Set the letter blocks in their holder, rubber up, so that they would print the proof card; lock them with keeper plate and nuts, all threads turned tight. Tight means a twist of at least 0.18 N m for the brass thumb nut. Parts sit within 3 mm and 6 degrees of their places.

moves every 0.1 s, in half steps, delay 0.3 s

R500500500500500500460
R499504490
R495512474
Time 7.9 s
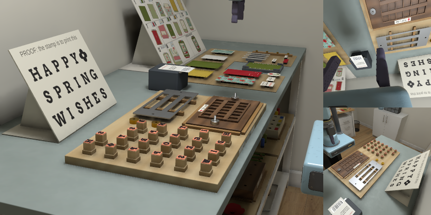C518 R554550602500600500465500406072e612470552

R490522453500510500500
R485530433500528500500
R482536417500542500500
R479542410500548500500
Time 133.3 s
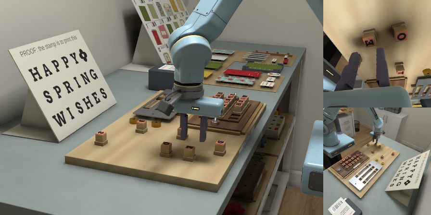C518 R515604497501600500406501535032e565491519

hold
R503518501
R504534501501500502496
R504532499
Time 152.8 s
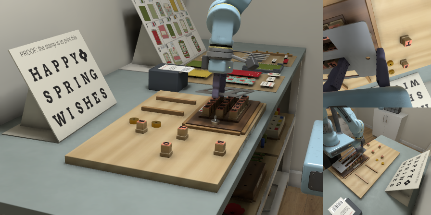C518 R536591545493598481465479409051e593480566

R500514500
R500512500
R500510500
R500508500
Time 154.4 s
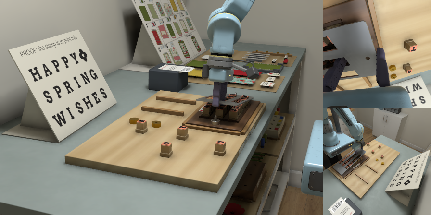C518 R537597545493598482465481408058e589482567

R502498506538500487500e474494433
R502498506542502486500
R502500506543502483490
R502500506545500482500
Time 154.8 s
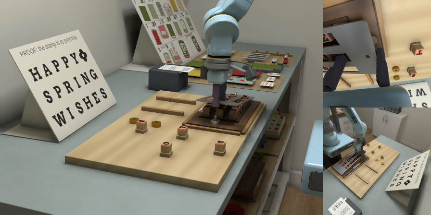C518 R537597545502600503465504406058e584480554

R502500506548500481500
R502498506552500480500
R501498502552500480500
R500498500550500480500
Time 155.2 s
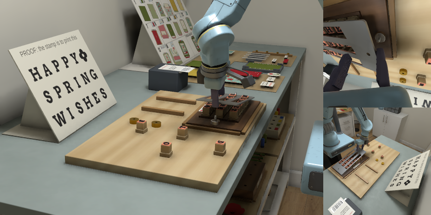C518 R538597546517589542468545417048e575483540

R500498500545498482500
R500498500528498490500
hold
R502500499
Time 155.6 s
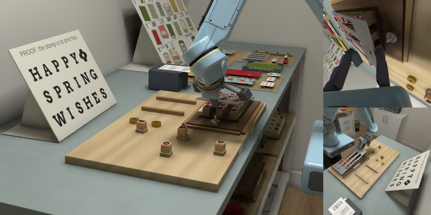C518 R538596547527568568476573436048e563491526

hold
hold
hold
R500504500511500494482
R500510500522500490472
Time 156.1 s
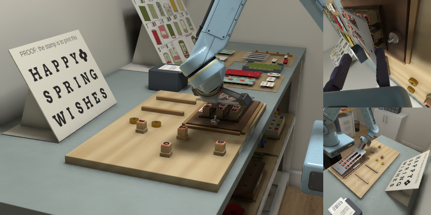C518 R538596546527565571477576439048e562492524

R497516499528500490500
R497516499528500490479
R499516498526500489500
R499514498522500490500
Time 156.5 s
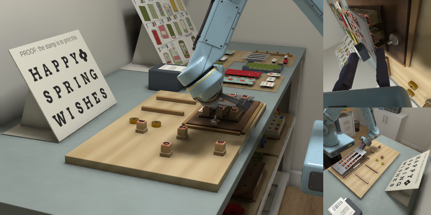C518 R537598546530553579481584450021e557498519

R502508499515500495500
hold
R500500500
R498500501500500500493
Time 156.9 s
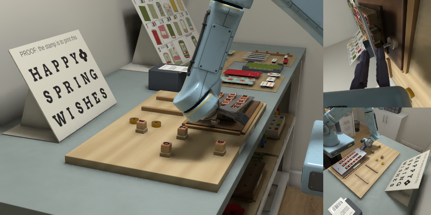C518 R537601546533538586487593464014e551506512

hold
hold
hold
hold
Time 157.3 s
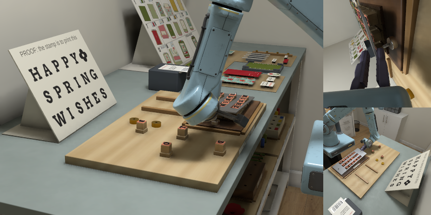C518 R537601546533537587487593465005e551507512

R500500500498500501497
hold
hold
R499500498500500500500
R499502496
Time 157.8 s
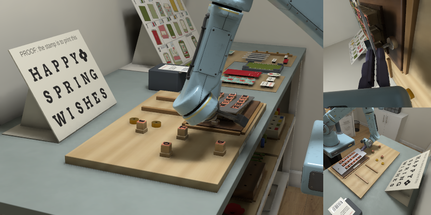C518 R537601546533538586487593464004e551507512

R498506494502500499500
R499512496504500499500
R499516496504500499518
R499512496502500499500
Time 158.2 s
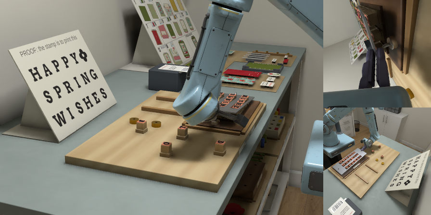C518 R537601546533537587487593465004e550508511

hold
hold
R501500502498500501506
R501502502489500504500
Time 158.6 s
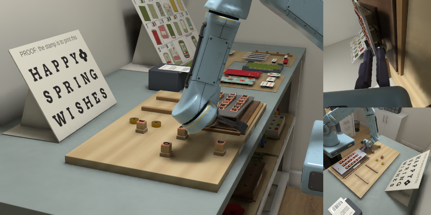C518 R537604545534534588488594468020e549511509

R503502501475500509510
R503504503470500512500e520460552
R501504502470500512511
R498506501470500511500
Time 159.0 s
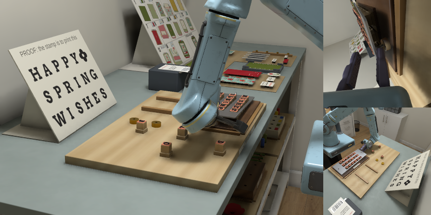C518 R537604545533540585486592462032e550507513

R500506500472500510500
R500508500483500506500
R500512500494500502492
R499512496
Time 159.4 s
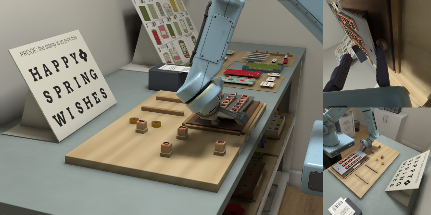C518 R537605545528563572478577441047e555500523

R498508494
R498504494
R498504494
R497502492
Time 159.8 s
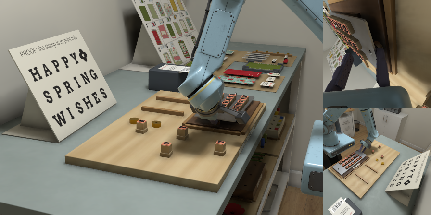C518 R537607545527565571478576439039e554500524

R497500492
hold
hold
hold
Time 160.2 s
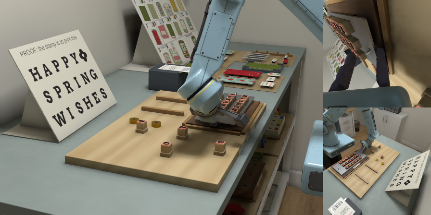C518 R536608543527565571478576439039e554501523

R495486491496500501495
R490472482489500506500
R472460480478502510500
R451460487466502512500
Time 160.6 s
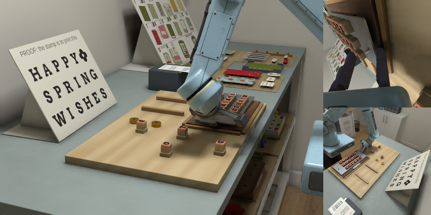C518 R536606542527567569477574437035e555500523

R426474500458500514500
R412492514457500517500
R402502522457500517500
R402506523455500518500e489520584
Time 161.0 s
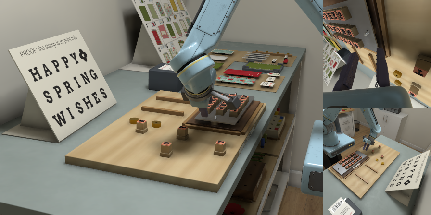C518 R523599540520585549470553421034e561493532

R410512523455500518500
R424516520457500517500
R446524510461500516500
R468530505467500514500
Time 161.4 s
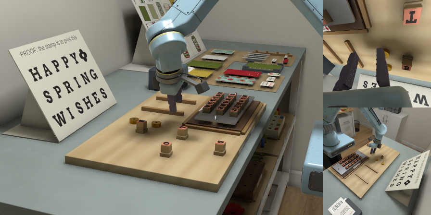C518 R505600544510597523465525409034e559497549

R485522501480500509500
R496508499
hold
hold
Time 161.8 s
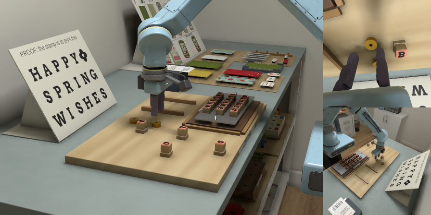C518 R497605546500600500464500407034e558502561

R500514500
R501526497
R502528499
R501524502500502500496
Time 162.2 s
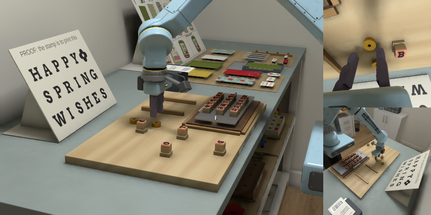C518 R497607545500600499464499407034e558503561

R501520502
R501514502
R501506502
R501502502
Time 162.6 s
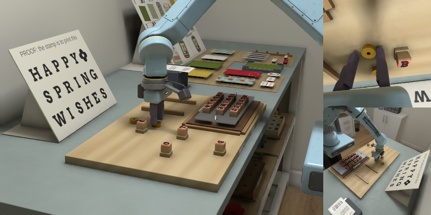C518 R497612546500600499464499407030e555505562

hold
R500500500500500500489
hold
hold
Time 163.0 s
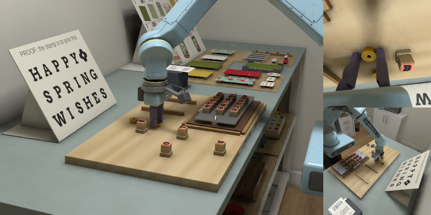C518 R497613546500600499463499407030e555506562

hold
hold
R500500500500500500493
R500500500500500500504
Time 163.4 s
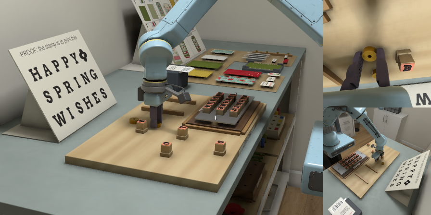C518 R497613546500600499464499407025e555506562

hold
hold
hold
hold
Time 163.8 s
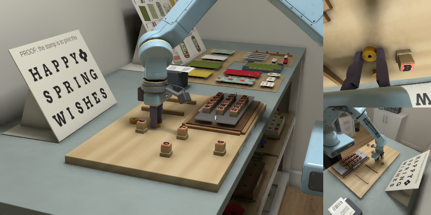C518 R497613546500600499464499407025e555506562

R502488499500482500500
R504476499500462500500
R508462499500442500500
R513452500500424500500e528482526
R526450502500412500500e538476531
R541454503500404500500e546470528
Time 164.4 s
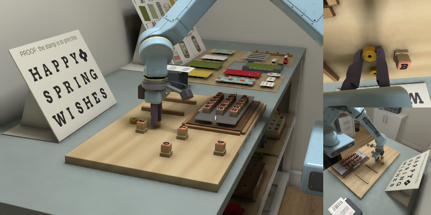C518 R498609546500600499483499402025e558504564

R558470501500400500500e548472530
R569484503500394500500e550476533
R572494507500392500500e547480537
R569498510500392500500
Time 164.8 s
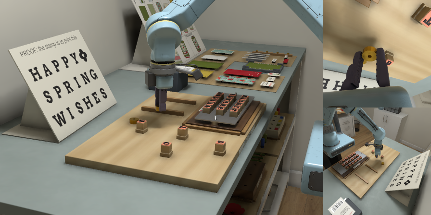C518 R505599546500600500549500413025e567498570

R569502510500390500500
R567502509499392498500
R562500508499394498500e545496537
R560500509497396499500e543500538
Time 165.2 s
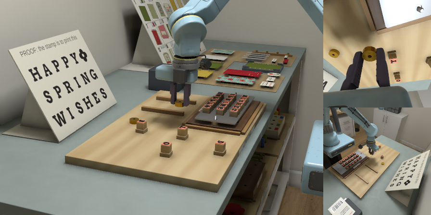C518 R520598548500600500597500476025e577494578

R554500509497402499500e538502536
R542502506500408500500e530504530
R529504505500414500500
R517504505499426498500
